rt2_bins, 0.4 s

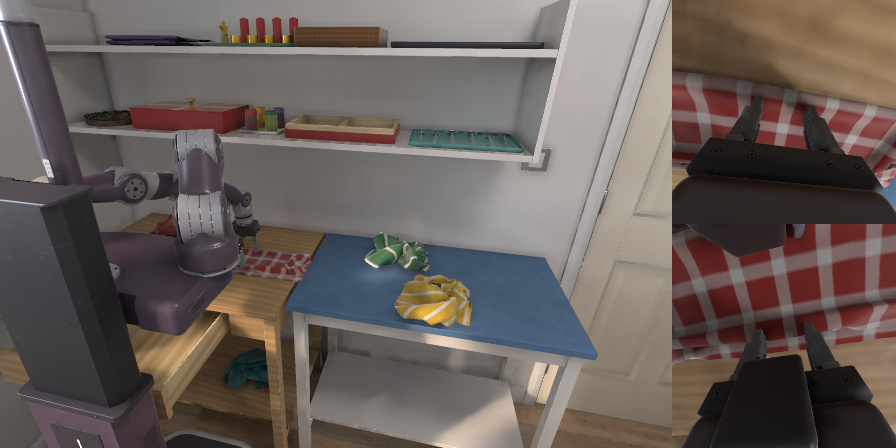R 489 4 831, 31 1 -95, 4 -100 0, 55. L 617 6 823, 10 0 -99, 4 -100 1, 57. Base. Camera -573 -627 1537, 88 21 -42, 23 -97 1

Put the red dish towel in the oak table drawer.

0 127 128 120 128 128 128 106 128 128 121 128 129 128 112 128 128 128
